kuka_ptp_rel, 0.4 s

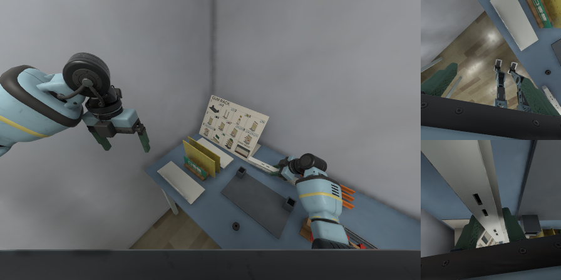R joints 33 12 11 78 33 -80 111, 549 -337 80, 43 33 -84, -79 60 -16, 40. L joints 94 49 -64 112 -88 113 -119, 416 253 401, -1 4 -100, -3 -100 -4, 110. Torso joints 499. Base. Head 0 43. Camera 121 0 708, 73 0 -69, 0 -100 0

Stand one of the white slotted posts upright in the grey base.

R: PTP_REL {A1 0.19, A2 0.43, A3 -7.32, A4 7.54, A5 -7.48, A6 0.16, A7 -2.52}
R: GRIP(0.0)
